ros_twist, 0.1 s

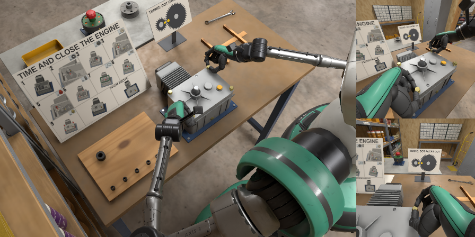R 518 -96 1007, 15 54 -83, 96 -28 -1, 2, tips 19 35 106, 19 58 108, 7 45 63, -9 41 57, -22 41 52. L 392 91 1005, -17 -54 -82, -96 30 0, 2, tips 18 -34 106, 19 -58 107, 7 -44 69, -10 -41 62, -22 -40 56. Base. Camera 5 471 1926, 39 -32 -87, -63 -78 0

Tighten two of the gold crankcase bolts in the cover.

right_twist: {linear: {x: 0.003, y: -0.001, z: 0.001}, angular: {x: -0.01, y: 0.00, z: -1.30}}
right_gripper: {position: 0.000}
right_thumb: {thumb_x: 0.000, thumb_y: 0.000, thumb_z: 0.000}
right_index: {index_x: 0.000, index_y: 0.000, index_z: 0.000}
right_middle: {middle_x: 0.000, middle_y: 0.000, middle_z: 0.000}
right_ring: {ring_x: 0.000, ring_y: 0.000, ring_z: 0.000}
right_little: {little_x: 0.000, little_y: 0.000, little_z: 0.000}
left_twist: {linear: {x: 0.000, y: 0.000, z: 0.000}, angular: {x: 0.00, y: -0.01, z: -1.29}}
left_gripper: {position: 0.000}
left_thumb: {thumb_x: -0.001, thumb_y: -0.017, thumb_z: -0.011}
left_index: {index_x: 0.000, index_y: 0.013, index_z: -0.006}
left_middle: {middle_x: 0.000, middle_y: 0.000, middle_z: -0.010}
left_ring: {ring_x: 0.000, ring_y: 0.000, ring_z: 0.000}
left_little: {little_x: 0.000, little_y: 0.000, little_z: 0.000}
cmd_vel: {linear: {x: 0.000, y: 0.000}, angular: {z: 0.00}}
